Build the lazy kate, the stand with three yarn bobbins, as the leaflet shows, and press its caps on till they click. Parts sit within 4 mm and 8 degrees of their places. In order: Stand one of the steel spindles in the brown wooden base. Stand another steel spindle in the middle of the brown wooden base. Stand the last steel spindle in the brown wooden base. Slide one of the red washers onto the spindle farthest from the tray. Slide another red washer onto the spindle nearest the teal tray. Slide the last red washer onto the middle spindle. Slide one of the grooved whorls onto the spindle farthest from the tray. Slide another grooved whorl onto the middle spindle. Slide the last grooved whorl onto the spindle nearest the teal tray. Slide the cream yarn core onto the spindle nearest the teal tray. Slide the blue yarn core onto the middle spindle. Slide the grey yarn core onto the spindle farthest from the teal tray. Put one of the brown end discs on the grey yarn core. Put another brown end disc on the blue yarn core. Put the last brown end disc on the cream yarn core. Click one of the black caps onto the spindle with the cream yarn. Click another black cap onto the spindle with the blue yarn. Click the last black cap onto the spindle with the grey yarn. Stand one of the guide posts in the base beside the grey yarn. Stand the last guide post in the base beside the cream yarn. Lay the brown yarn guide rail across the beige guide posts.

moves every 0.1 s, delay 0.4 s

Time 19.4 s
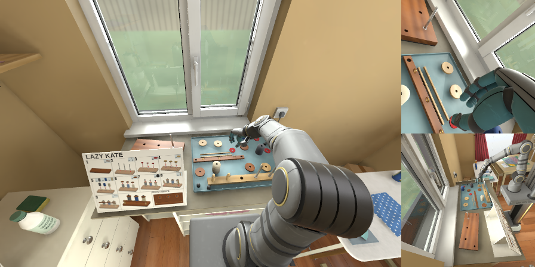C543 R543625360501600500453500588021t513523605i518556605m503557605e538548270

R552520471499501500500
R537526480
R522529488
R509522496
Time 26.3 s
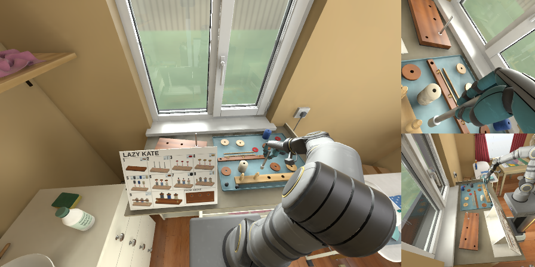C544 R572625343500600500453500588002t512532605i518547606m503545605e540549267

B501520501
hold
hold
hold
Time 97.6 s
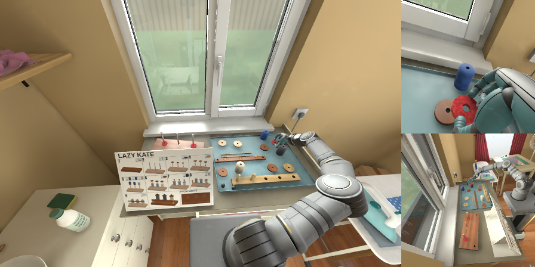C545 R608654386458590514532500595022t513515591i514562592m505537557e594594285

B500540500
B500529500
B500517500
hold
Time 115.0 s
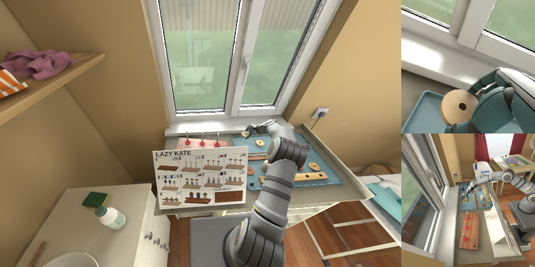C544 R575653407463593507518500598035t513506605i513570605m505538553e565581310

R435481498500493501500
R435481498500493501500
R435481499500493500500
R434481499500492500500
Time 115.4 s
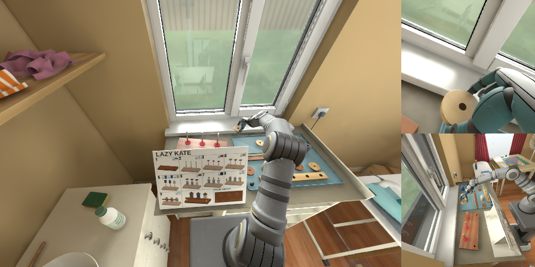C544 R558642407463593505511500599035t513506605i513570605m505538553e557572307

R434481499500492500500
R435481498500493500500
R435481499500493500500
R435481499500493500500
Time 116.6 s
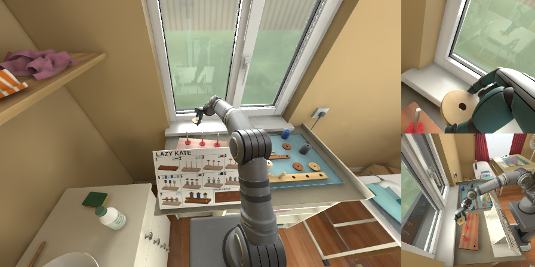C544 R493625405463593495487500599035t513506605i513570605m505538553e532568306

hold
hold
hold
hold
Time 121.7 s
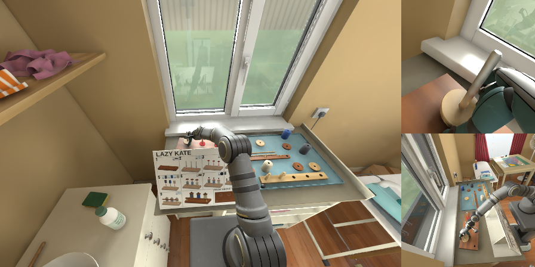C544 R479668403464593496485499599044t513501605i513577606m505537559e528585318

R500475500
R500457500
R501445500
R501436500
R502431500
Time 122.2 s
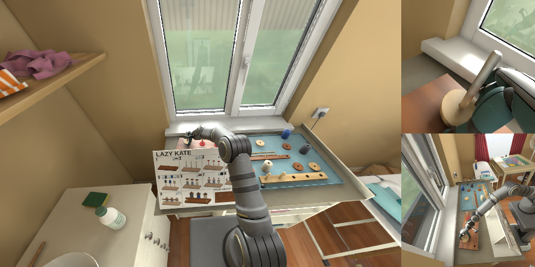C544 R479667403463593496485499599043t513501605i513577606m505536562e528584317

R507430500
R515433500t500499500i500501500
R531445500500504500500
R547460500500508500500
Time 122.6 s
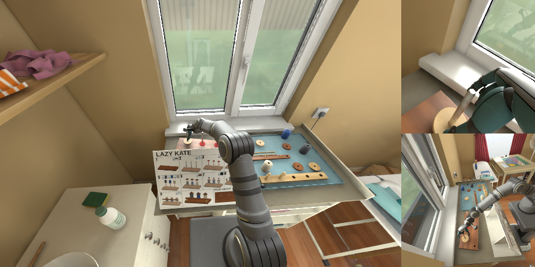C544 R479651403463593496485498599043t513501605i513577606m505537562e527576312

R559481500500511500500
R566500501499512500500
R568514501499512500500
R568521501499512500500
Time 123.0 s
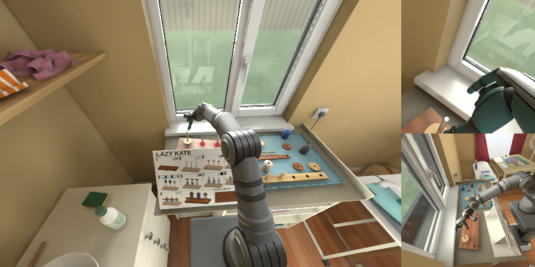C544 R483629403463593496486498599044t513501605i513578606m505537562e528569306

R567523500500511500500
R567523500500511500500
R567524500500511500500
R567524500500511500500e519505503
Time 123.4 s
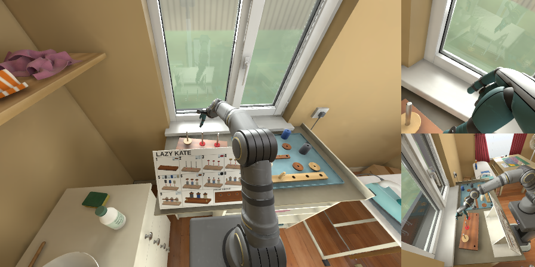C544 R503626404463593501499499600045t513500605i513578606m505537562e535564302

R567525500499511500500e520507505
R567524500500511500500
R567524500500511500500
R567524500500511500500
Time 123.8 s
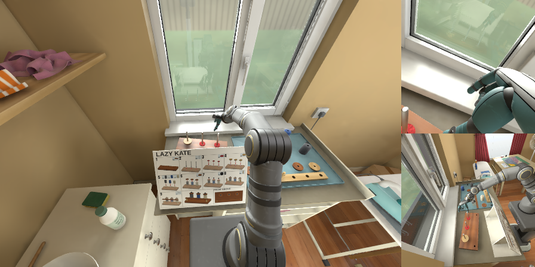C544 R525634404463593506512499599045t513500605i513578606m505537562e542564302

R567524501500512500500
R566524501499512500500
R566524500500512500500
R566524500500511500500
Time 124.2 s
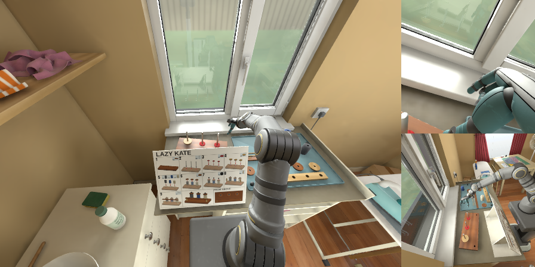C544 R548642404464593510524499597045t513500605i513578606m505537562e550566304

R567524500500511500500
R566524500500511500500
R563523500500511500500
R558522500500510499500
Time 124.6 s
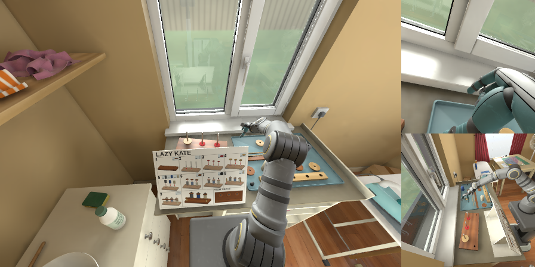C544 R570650405465593514537500593045t513500605i513578606m505537562e558572306

R546523500500508499500
R532522500500506499500
R517516500
R507509500
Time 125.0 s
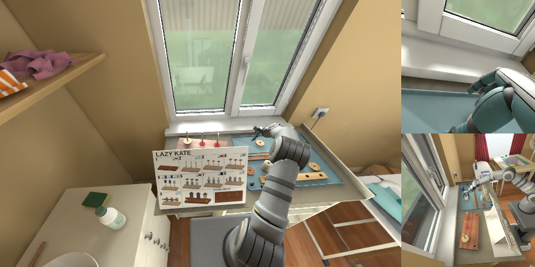C544 R592658405467593518548500588045t513500605i513578606m505537562e567581309

hold
hold
hold
hold
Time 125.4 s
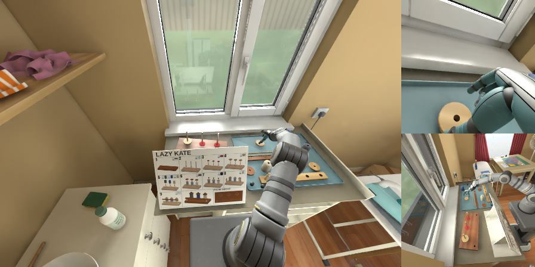C544 R604665405469593520555500584045t513500605i513578606m505537562e571589311

hold
hold
R499499501
hold
R499499500
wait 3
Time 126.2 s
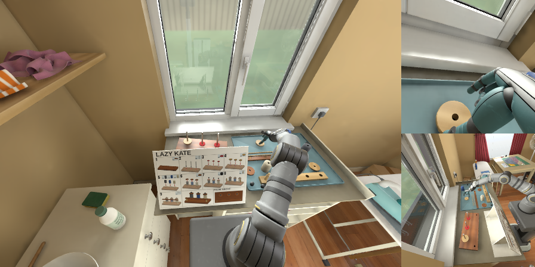C544 R605666405469593521555500583045t513500605i513578606m505537562e571590312

R500505500
R500511500500500501500
R500518500
R500521500
R500519500
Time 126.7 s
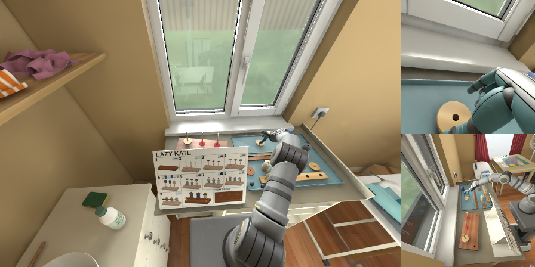C544 R605666405469593521555500583045t513500605i513578606m505537562e571590311

R500515500
hold
R500504500
hold
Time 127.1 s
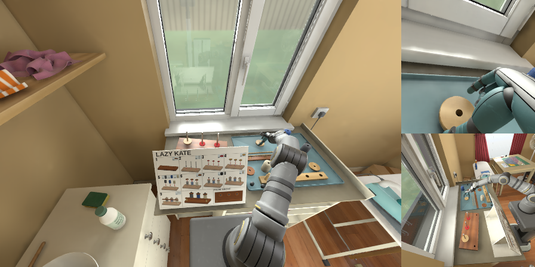C544 R604671405468593520555500584045t513500605i513578606m505537562e572593312

Rt500501500i500498500
Rt500503500i500496500
hold
Rt500503500i500496500
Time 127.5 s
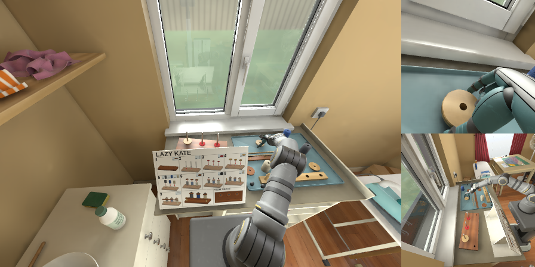C544 R604675405468593521555500583045t513500605i513578606m505537562e573595312

Rt500503500i500496500
Rt500503500i500496500
Rt500503500i500496500
Rt500503500i500500499
Rt500502500i500497500
Rt500507500i501492500m500500498
Rt500511500i501487500m500500497
hold
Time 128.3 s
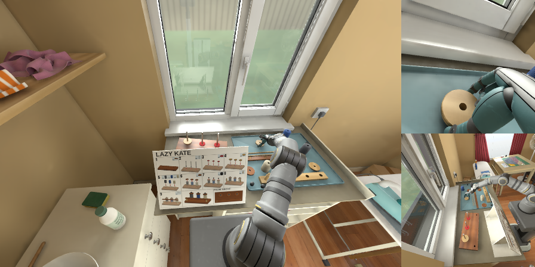C544 R605675405468593521555500583037t513505605i513572606m505537562e573595312

Rt501513499i501487499m500500497
Rm500500497
hold
Rm500500497
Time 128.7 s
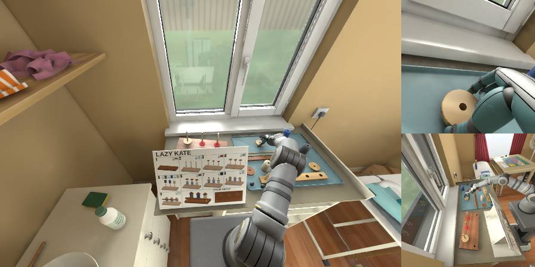C544 R605675405469593521555500583035t513506605i513570605m505537561e573595312

hold
R494496500500498500500
R484490500500496500500m500500498
R470482499500493500500
R457474499500490500500
R447469499500488500500m500501499
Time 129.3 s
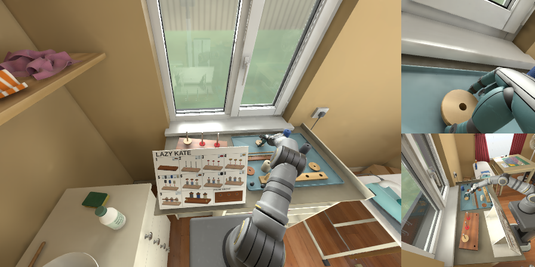C544 R605675405468593521555500583035t513506605i513570606m505537556e573595312

R443466499500487500500
R440465498500486500500
R440465498500486500500
R439465498499486500500
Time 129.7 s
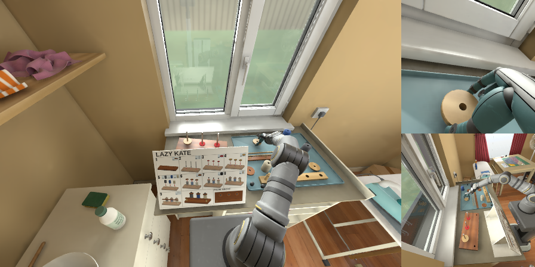C544 R597670405467593519550500587035t513506605i513570606m505537554e571589311

R440465499499486500500
R439465499499486501500
R440465499500486501500
R439465498500486501500
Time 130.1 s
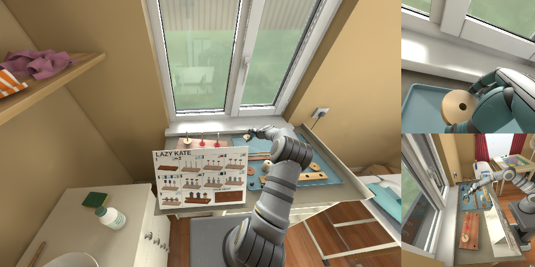C544 R577659404465593514536499593035t513506605i513570606m505538553e565578308

R439465499500486500500
R439466498500486500500
R440465499500486500500
R441465499500486500500
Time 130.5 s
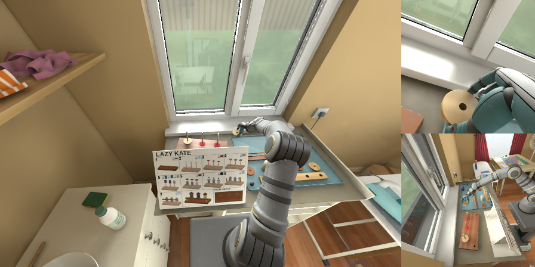C544 R557648404463593508520500598035t513506605i513570606m505538553e557570305

R441466499500486500500
R444470499500487500500
R450479499499488501500
R462493499499491501500
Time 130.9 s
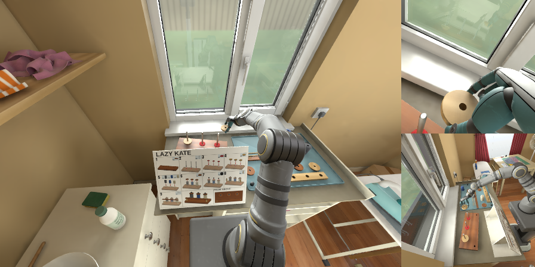C544 R537636403463593502505500600035t513506605i513570606m505538553e550566303

R475510499
R487517500
R495514500501499500500
R499507500
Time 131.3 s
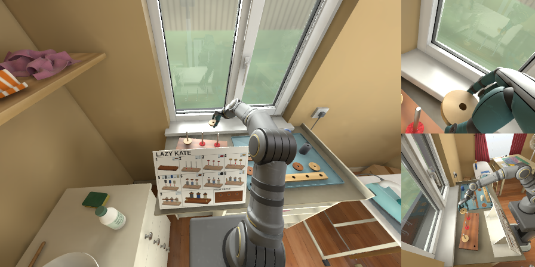C544 R518626402463593496489500599035t513506605i513570606m505538553e544564302

hold
hold
hold
hold
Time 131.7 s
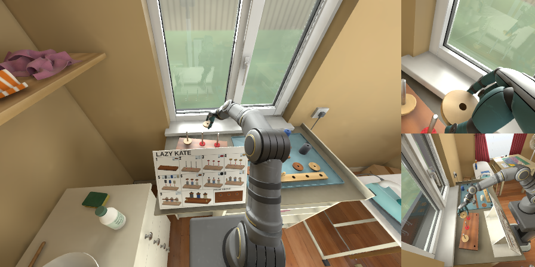C544 R511630402463593494485500599035t513506605i513570606m505538553e543566304

hold
R501500500
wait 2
R495506498
R489513497
R483519496501500500500
R481520495502500500500
R485518496
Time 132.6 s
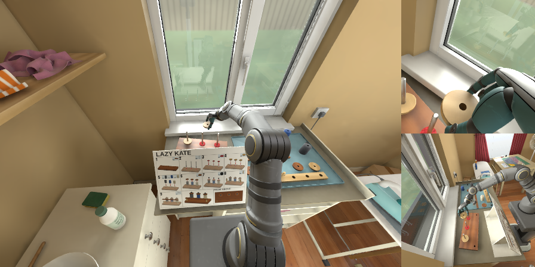C544 R511630402463593494484500599035t513506605i513570606m505538553e543566304

R490516497
R496514499
R498513500
hold
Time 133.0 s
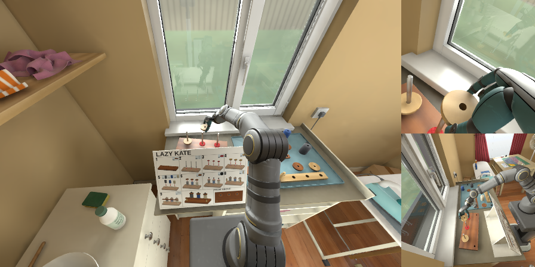C544 R506636401463593495484499599035t513506605i513570606m505538553e542566305

R501504500
hold
hold
hold
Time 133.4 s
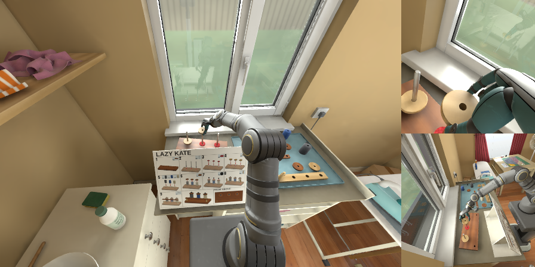C544 R504641400463593496484498599035t513506605i513570606m505538553e542567306

R500512500
R500526500t502512500i500488499
R500541500
R500548500
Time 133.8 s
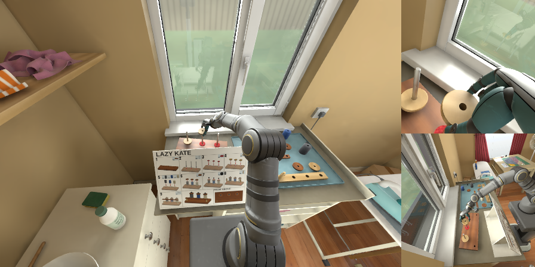C544 R504642400463593496484498599035t513506605i513570606m505538553e542568306

R501549500
R501545500
R501536500
R500526499t499513499
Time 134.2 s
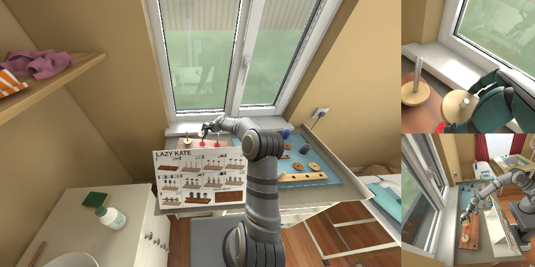C544 R504651400463593496484498599035t514506605i512570605m505538553e543570309

R500514499
R500506500
hold
hold
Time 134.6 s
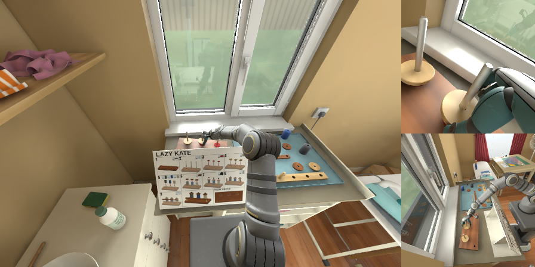C544 R504665400463593496484498599035t514506605i512570605m505538553e546578314

hold
Rt500506500i501494500
Rt500501500i500500501
Rt500499500i500501500
Rt500498500i500501500
Rt500498500i500502499
Rt500497500i500503500
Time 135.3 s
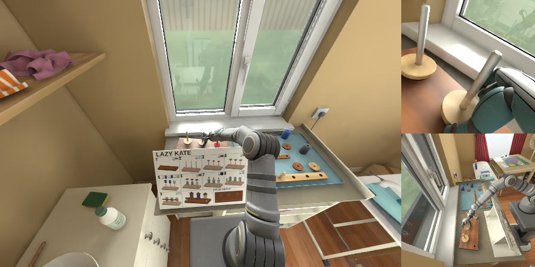C544 R504668400463593496484498599035t514506605i512570605m505538553e547580316

Rt500496500i500506500m500499503
Rt499497500m500499506
Rt499499500m500498506
Ri501501500m500500505
Rm500500504
hold
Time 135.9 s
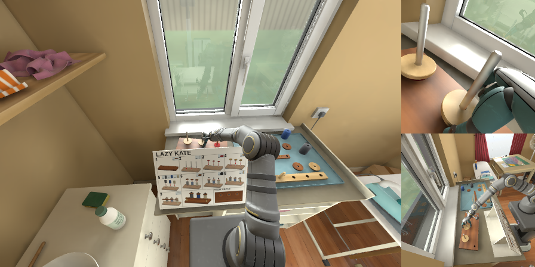C544 R504668400463593496484498599041t513502605i512575606m505537553e547580316

hold
R501488500
R501474500
R500455500e486474483
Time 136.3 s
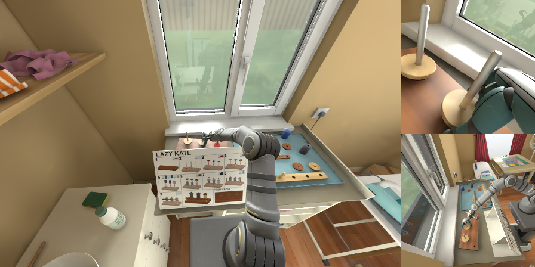C544 R504668400463593496484498599044t513501605i513578606m505536560e547580316

R501443499e483470479
R503433499
R508431498t500499500i500501500
R519439495500502500500
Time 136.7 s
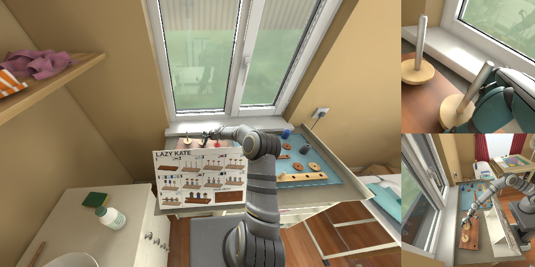C544 R504663400463593496484498599043t513501605i513578606m505536562e547579314

R530452492500505500500
R544471488499511500500
R554487485499516500500
R562501483499519501500
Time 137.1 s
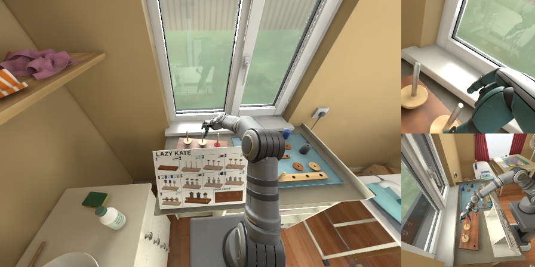C544 R505642400463593496484498599044t512501605i513578606m505536562e542568307

R567509482500519500500
R569513482500518500500
R570514481499518500500
R570514481499518500500
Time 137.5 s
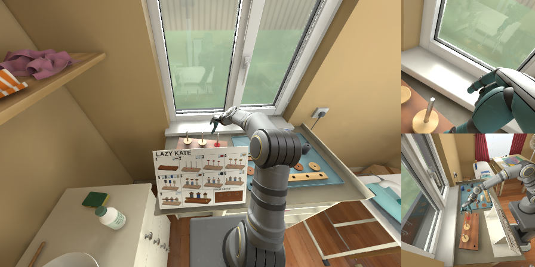C544 R519632396463593501497498600045t512500605i513579606m505536562e544561298

R569514481499518500500
R569515482500518500500
R569515482500518500500
R570515481500519500500
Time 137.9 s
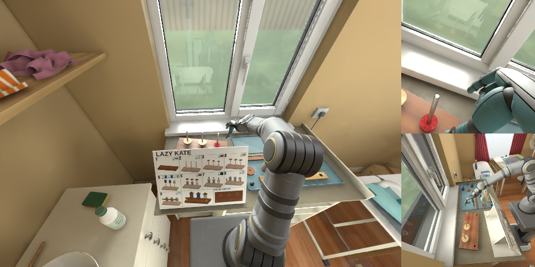C544 R542636391463592509519498598045t512500605i513579606m505536562e549558292

R569515481499519500500
R569515481499518500500
R569514482499518500500
R569514482500518500500
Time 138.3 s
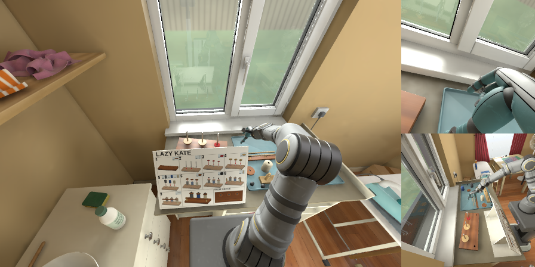C544 R565641385465592516539498592045t512500605i513579606m505536562e554557289

R569514481500518500500
R569515481500518500500
R569515481500518500500
R569514482500519499500
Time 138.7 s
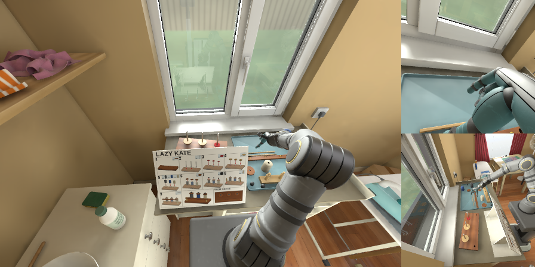C544 R588646379469592522557499582045t512500605i513579606m505536562e560559288

R568514482500519499500
R568514482499519499500
R568514482499518500500
R568514483500518500500
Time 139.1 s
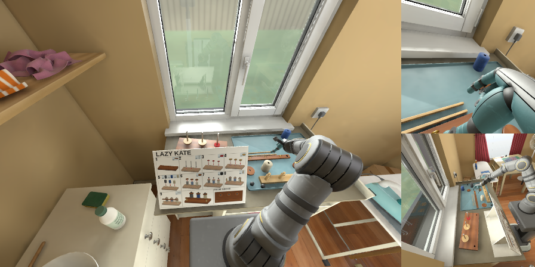C544 R612651373474592528573500569045t512500605i513579606m505536562e568562289

R569514482500518500500
R568514482500518499500
R567514483500518499500
R560512485500517499500
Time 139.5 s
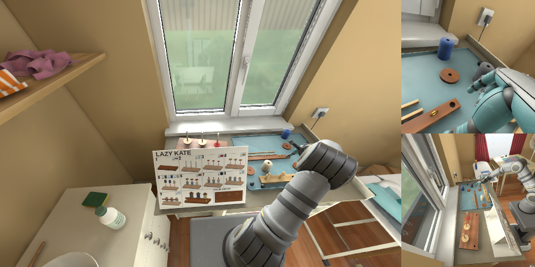C544 R635656367480593532586500551045t512500605i513579606m505536562e573569292

R551511488500514500500
R537513491500511499500
R525516494500507499500
R513513497
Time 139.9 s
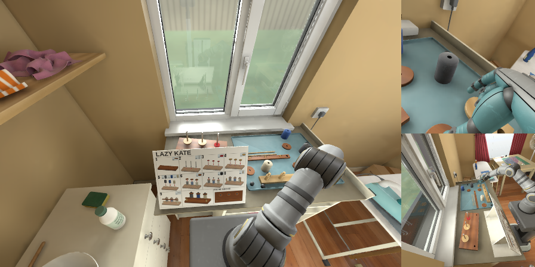C544 R658660361487593536594500533045t512500605i513579606m505536562e580579297

hold
hold
hold
hold
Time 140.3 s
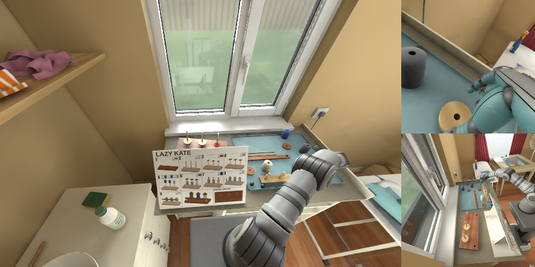C544 R670665358492593537598500521045t512500605i513579606m505536562e584590301

hold
hold
R499499501
hold
hold
R499500500
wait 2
R500505500
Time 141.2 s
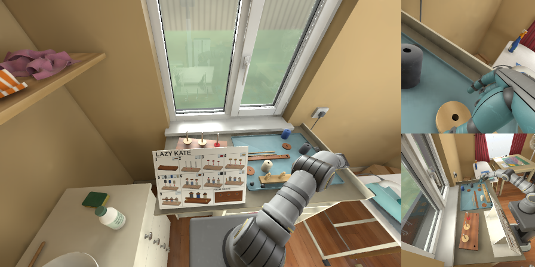C544 R671666358492593537598500521045t512500605i513579606m505536562e585592301

R500511500
R500518500
R500521500500501500500
R499518501
R499514501
R499508501
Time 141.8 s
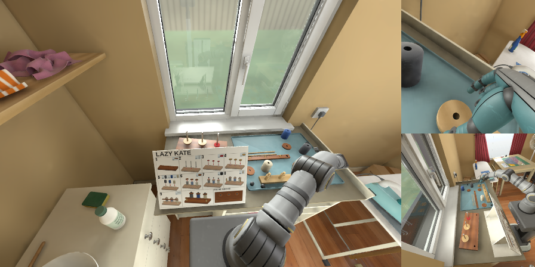C544 R671668358492593537598500521045t512500605i513579606m505536562e585593301

R500504500
hold
Rt500501500i500499500
Rt500504500i500496500
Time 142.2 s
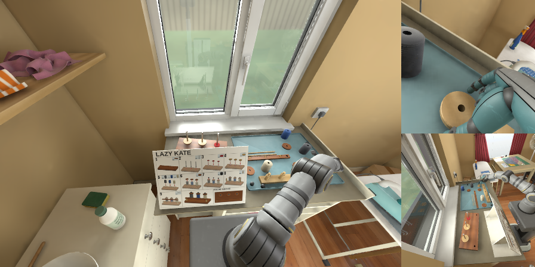C544 R671674358492593537598500520045t512500605i513579606m505536562e587597301

hold
Ri500496500
Rt500503500i500496500
Rt500503500
Rt500503500i500496500
Rt500499500i500501500
Rt500503500i500496500
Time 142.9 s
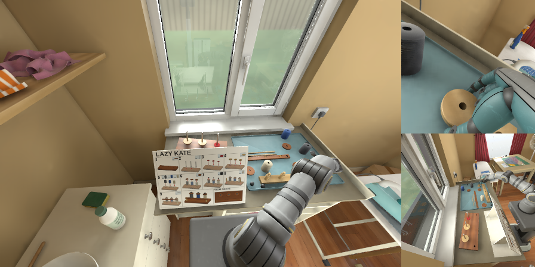C544 R671675358492593537598500520039t512504605i513574606m505536562e587597301

Rt501509500i501491500m500500498
Rt501512500i501488500m500500497
hold
Rt500512499i500488499m500500497
Rm500500497
